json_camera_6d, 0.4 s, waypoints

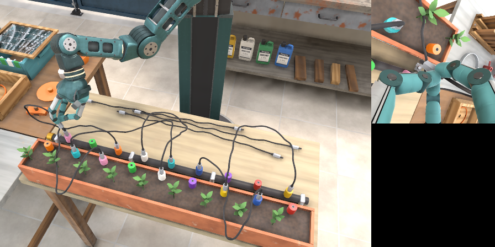R -396 -12 997, -49 78 40, -87 -49 -10, 0, tips 0 2 143, 10 6 151, -10 6 151. Base. Camera 982, 0 -63 -78
{"arm": {"position": [-0.396, -0.012, 0.997], "rotation": [-0.114, 0.393, -0.912, -0.866, -0.489, -0.102], "gripper": 0.000, "thumb": [0.000, 0.002, 0.143], "index": [0.010, 0.006, 0.151], "middle": [-0.010, 0.006, 0.151]}, "base": [0.000, 0.000, 0.000]}

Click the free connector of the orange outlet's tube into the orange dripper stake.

{"arm": {"position": [-0.444, 0.021, 0.992], "rotation": [0.196, 0.603, -0.773, -0.740, -0.427, -0.520], "gripper": 0.050, "thumb": [0.000, 0.024, 0.124], "index": [-0.033, -0.019, 0.099], "middle": [0.033, -0.019, 0.098]}, "base": [0.000, 0.000, 0.000]}
